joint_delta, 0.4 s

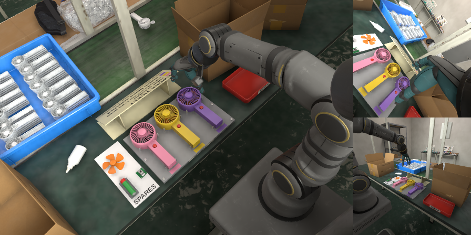R joints 10 -12 5 119 13 42 -24, 433 7 272, -8 -4 -100, 98 20 -8, 81, tips 13 -10 103, 18 89 104, 3 90 105. Torso joints 493. Base. Camera -3 350 922, 47 -31 -83, -66 -74 -10

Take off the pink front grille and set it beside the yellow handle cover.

R394485521493455464631500 B500500500
